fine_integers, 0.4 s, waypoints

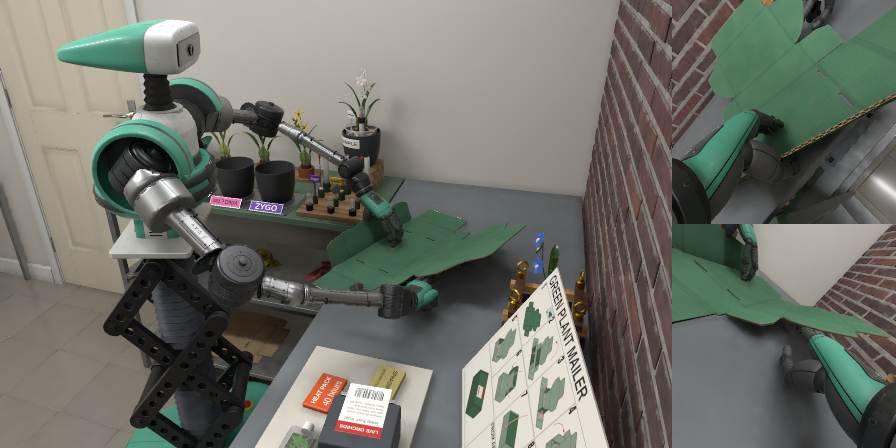R 603 -159 837, 23 31 -92, 51 77 38, 57, tips 33 78 95, 27 147 93, 5 154 102, -9 37 60, -22 37 55. L 532 181 867, 0 1 -100, -77 63 1, 67, tips 20 -23 126, 21 -104 125, 4 -106 125, -13 -107 122, -28 -104 102. Base. Camera 410 -1271 1650, 0 89 -45, 100 -2 -4
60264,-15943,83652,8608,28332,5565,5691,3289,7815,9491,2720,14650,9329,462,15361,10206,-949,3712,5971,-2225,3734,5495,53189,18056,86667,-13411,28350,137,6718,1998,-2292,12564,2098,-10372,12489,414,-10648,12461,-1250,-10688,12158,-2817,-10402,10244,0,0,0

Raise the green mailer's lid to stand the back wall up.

60439,-15906,83588,8583,28337,5634,5776,3289,7808,9491,2895,15077,8602,452,15356,10213,-950,3716,5962,-2206,3740,5491,52985,18175,85436,-13479,28619,657,2565,2425,-6590,11291,2099,-10490,12433,414,-10648,12661,-1245,-10622,12110,-2819,-10457,10258,10,14,1
